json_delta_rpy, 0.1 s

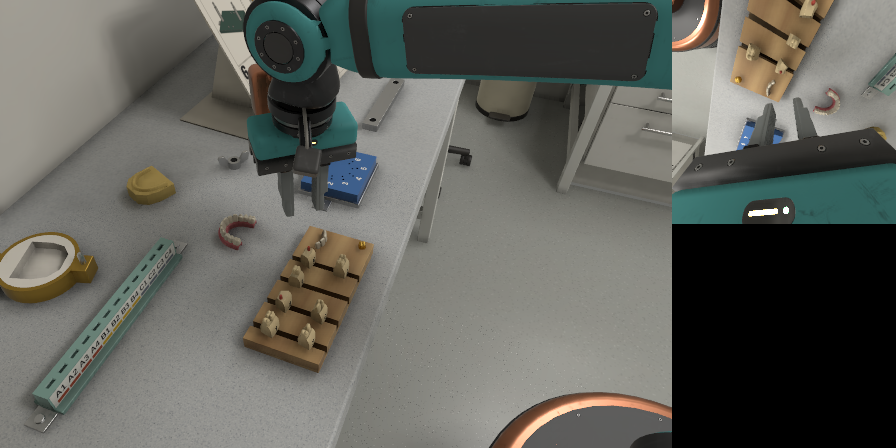R 623 -48 83, 2 -3 -100, 78 63 0, 26. Camera 430 401 522, 23 -68 -70, -94 -34 3

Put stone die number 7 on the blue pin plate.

{"arm": {"position": {"x": -3.2, "y": 25.3, "z": -1.0}, "rotation": {"roll": 0.3, "pitch": 0.1, "yaw": -7.0}}}
